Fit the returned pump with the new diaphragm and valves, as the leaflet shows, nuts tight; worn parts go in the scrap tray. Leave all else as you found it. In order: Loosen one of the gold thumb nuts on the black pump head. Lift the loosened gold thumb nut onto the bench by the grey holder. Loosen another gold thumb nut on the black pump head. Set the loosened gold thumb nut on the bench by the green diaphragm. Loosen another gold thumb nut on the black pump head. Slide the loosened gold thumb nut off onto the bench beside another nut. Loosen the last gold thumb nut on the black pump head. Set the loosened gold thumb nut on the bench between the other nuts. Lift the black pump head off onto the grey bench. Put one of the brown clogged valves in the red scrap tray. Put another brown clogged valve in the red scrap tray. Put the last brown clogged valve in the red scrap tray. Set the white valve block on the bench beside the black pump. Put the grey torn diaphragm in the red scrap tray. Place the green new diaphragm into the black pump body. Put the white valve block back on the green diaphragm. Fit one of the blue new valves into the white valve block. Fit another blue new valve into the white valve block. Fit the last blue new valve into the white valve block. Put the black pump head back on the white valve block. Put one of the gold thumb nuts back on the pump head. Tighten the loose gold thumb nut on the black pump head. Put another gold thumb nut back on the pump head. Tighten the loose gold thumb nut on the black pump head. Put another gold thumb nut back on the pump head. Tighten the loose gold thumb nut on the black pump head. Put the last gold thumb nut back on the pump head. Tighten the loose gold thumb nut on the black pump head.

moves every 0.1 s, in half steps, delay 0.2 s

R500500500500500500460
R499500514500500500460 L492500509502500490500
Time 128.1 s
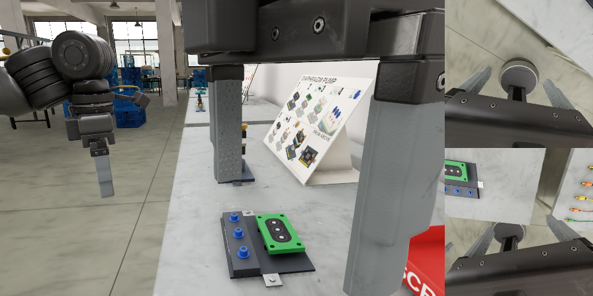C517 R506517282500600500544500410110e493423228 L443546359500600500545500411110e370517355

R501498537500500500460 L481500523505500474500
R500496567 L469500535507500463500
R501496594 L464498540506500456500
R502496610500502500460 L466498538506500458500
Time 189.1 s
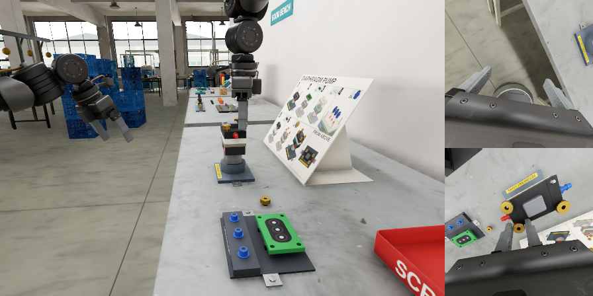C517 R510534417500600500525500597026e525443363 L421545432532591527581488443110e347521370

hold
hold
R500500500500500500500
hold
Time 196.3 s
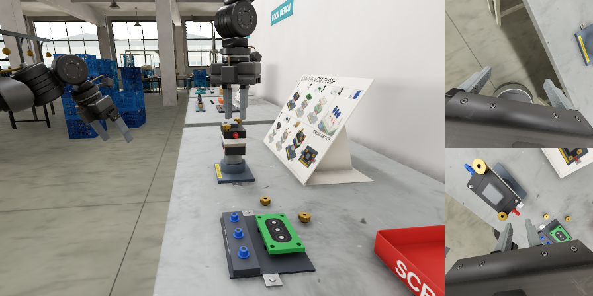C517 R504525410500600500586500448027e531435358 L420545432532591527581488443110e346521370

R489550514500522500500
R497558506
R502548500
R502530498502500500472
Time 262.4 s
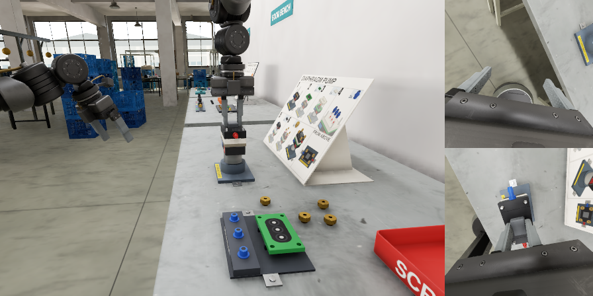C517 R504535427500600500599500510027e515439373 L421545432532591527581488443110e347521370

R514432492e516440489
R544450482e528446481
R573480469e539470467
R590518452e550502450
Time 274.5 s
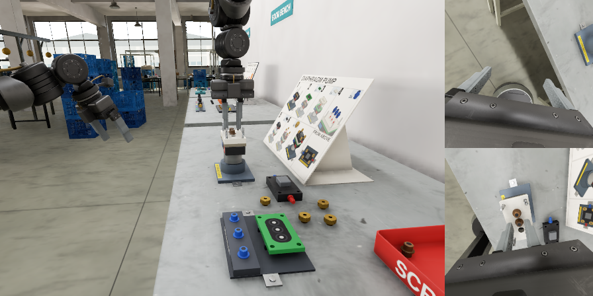C517 R504538427500600500599500511024e513441374 L421545432532591527581488443110e346520370

hold
hold
hold
R500474500
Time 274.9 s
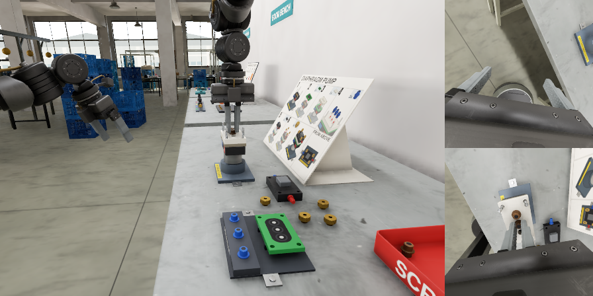C517 R504539427500600500599500511011e513442374 L421545432532591527581488443110e346520370

R500446498
R505428493
R512430478e534446480
R532442449
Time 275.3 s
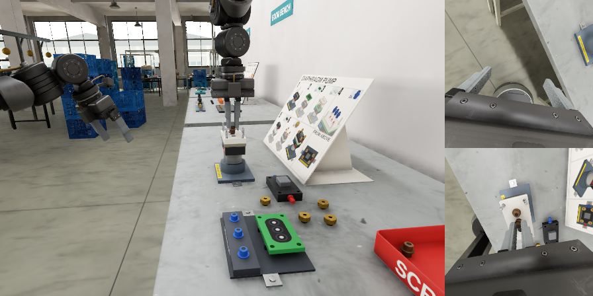C517 R504534427500600500599500511011e515439373 L421545432532591527581488443110e346520370

R554460421
R570484399
R573504392
R573522392e567504403
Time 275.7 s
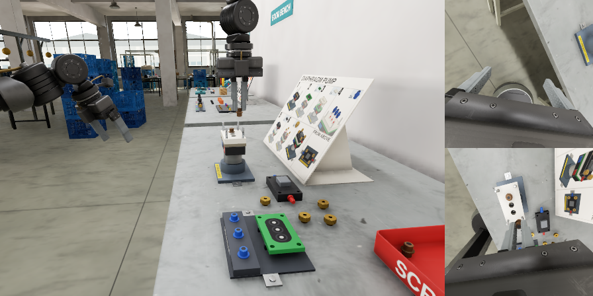C517 R510523418501600500599499511011e526430364 L420545433532591527581488443110e346521370

R571532393e558506399
R568538397
R569540395
R569544395
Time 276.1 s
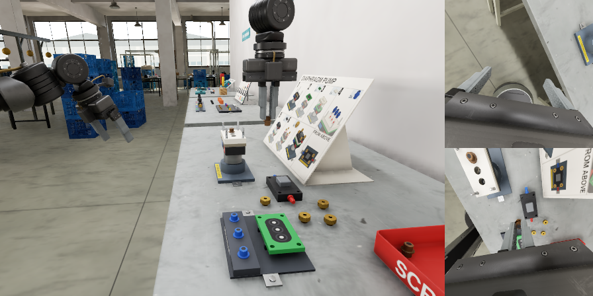C517 R525526396500600500599500511011e540430344 L421545432532591527581488443110e347521370

R571542393
R569542393
R568540397e517512410
R568542397e512506415
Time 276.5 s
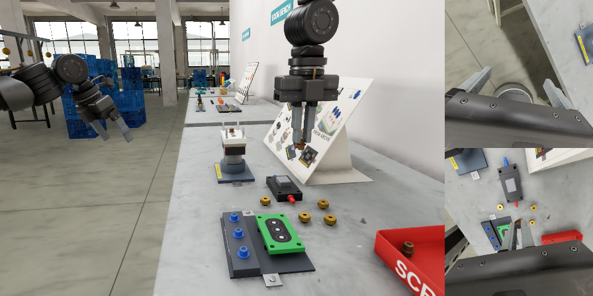C517 R539534375500600500599500511011e548434324 L421545432532591527581488443110e346520370

R568542397
R570540397
R568540397
R565538404
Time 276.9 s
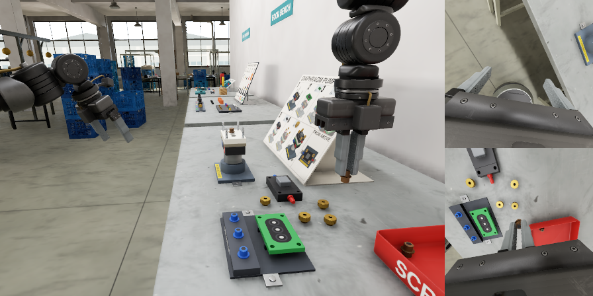C517 R553543354500600500599500511011e551436305 L421545432532591527581488443110e347521370

R557534415
R540524440
R523514464
R509506485
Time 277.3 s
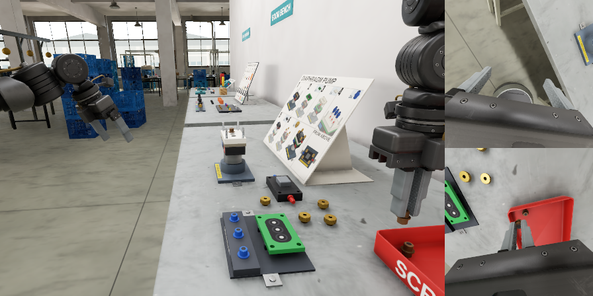C517 R567551334500600500599500511011e551439292 L421545432532591527581488443110e347521370

hold
hold
hold
R500498500
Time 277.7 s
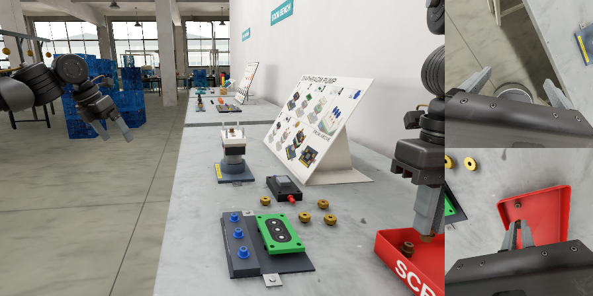C517 R570553330500600500599500511011e550440290 L421545432532591527581488443110e347521370

hold
R500498500
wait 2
R500520500
R500542500e498520522
R500554500500498500500e497528528
R500550500e496528524
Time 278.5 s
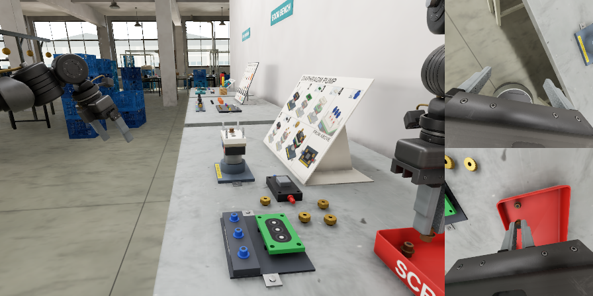C517 R570554330500600500599500511011e550441290 L421545432532591527581488443110e347521370

R498536500
R498520500
R500510500
R500504500500500500513
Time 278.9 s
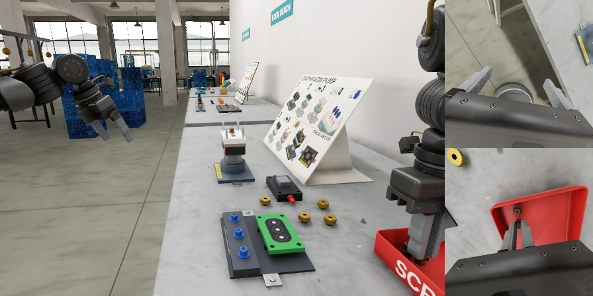C517 R570564330500600500599500512011e550446295 L421545432532591527581488443110e346521370

R500502500
hold
hold
hold
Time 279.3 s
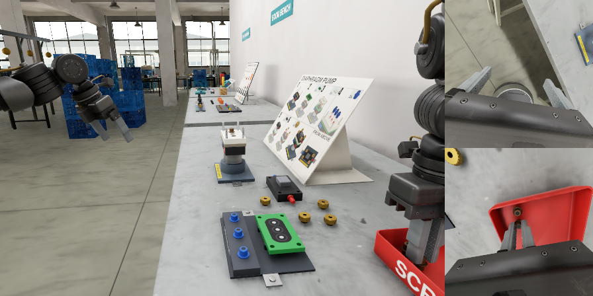C517 R570565330500600500599500512019e549447296 L421545432532591527581488443110e346521370

hold
R497474506
R491450515
R472440542
R452444570
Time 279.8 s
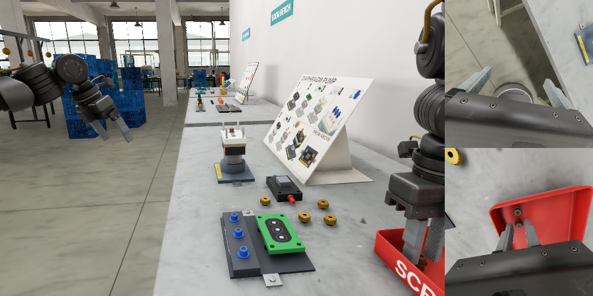C517 R570564330500600500599500512024e550447296 L421545432532591527581488443110e346521370

R442446591e506476546
R439448596e504478556
R436450600e502482567
R435452600e498484575
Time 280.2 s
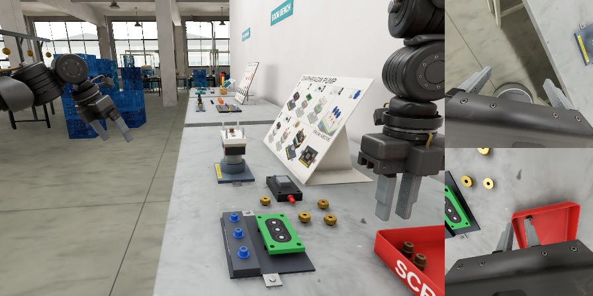C517 R562552342500600500599500511024e551441298 L421545432532591528581488443110e346521370

R436458600e493488578
R434462602e488492585
R432468603e482492594
R431472607e475494599
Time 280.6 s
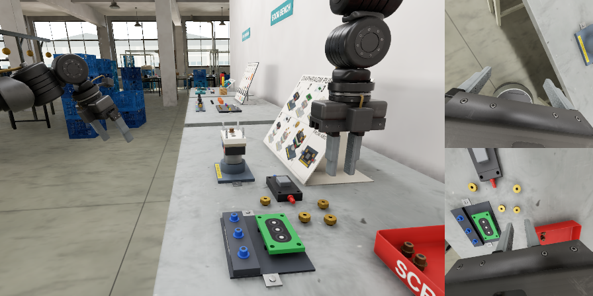C517 R549542362500600500599500511024e550437312 L421545432532591528581488443110e346521370

R433478607500502500500e469496602
R433480606e462498603
R433482606e455498601
R433482607e446498602
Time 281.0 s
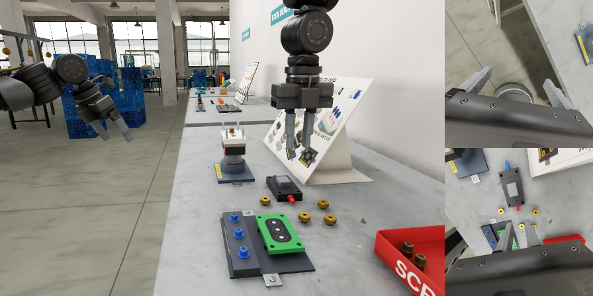C517 R535537384500600500599500511024e545436332 L421545432532591527581488443110e346521370

R431484605
R429486605
R431484607
R433484606
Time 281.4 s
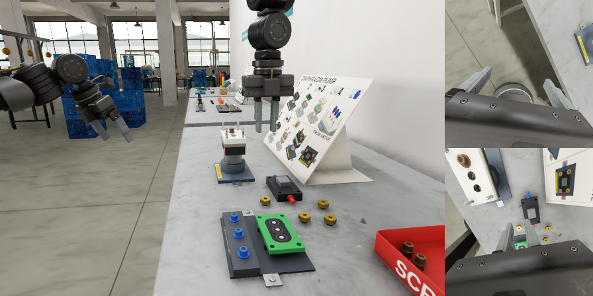C517 R521533405500600500599500511024e535436353 L421545432532591527581488443110e346521370

R440492594
R448504580
R471528547
R488546522
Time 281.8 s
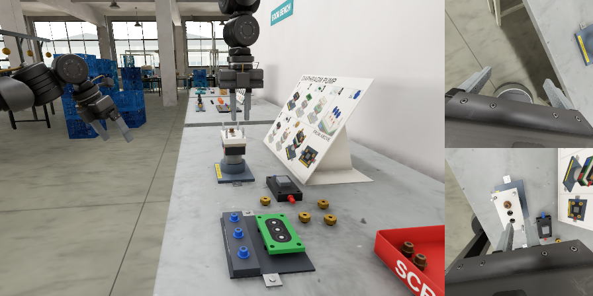C517 R507530426500600500599500511024e517436372 L421545432532591527581488443110e346521370

R499544504
R502530500502500500476
R502514500
hold
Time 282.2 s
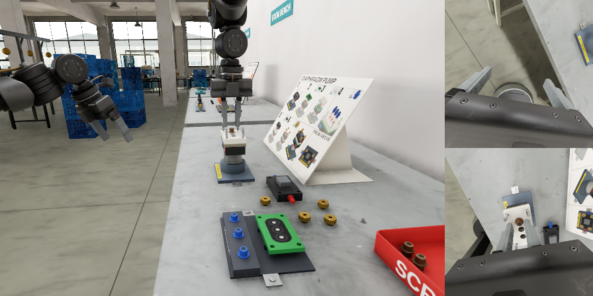C517 R503538433500600499599500511024e508442378 L421545432532591527581488443110e346521370

hold
hold
hold
R500476498e510476500
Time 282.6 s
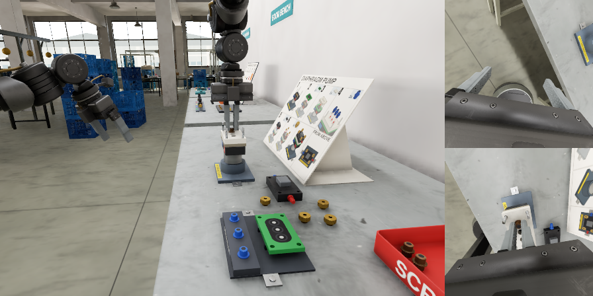C517 R503539433500600500599500511011e507443378 L421545432532591527581488443110e346521370

R505450493
R524438472
R543446445
R564466420
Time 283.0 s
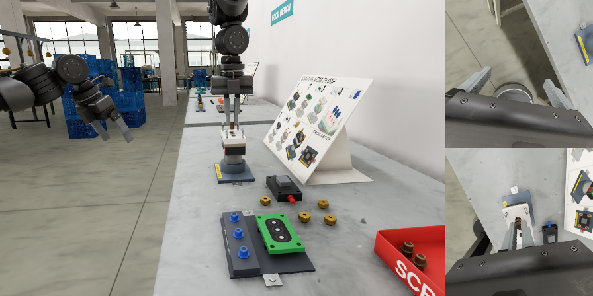C517 R504533432500600501599500511011e510439377 L421545433532591527581488443110e346521370

R577484407
R580504401
R577514403e569494413
R577524403498500500500
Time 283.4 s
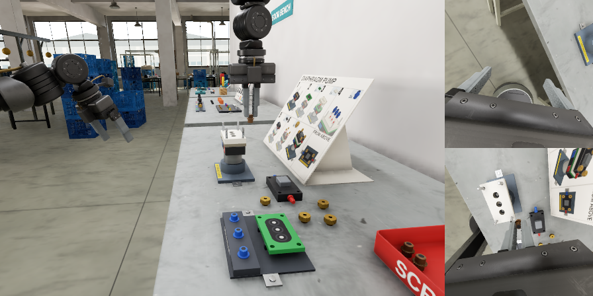C517 R517527416500600501599500511011e527433363 L421545432532591527581488443110e347521370

R577528405
R577532405
R577534405
R577534403
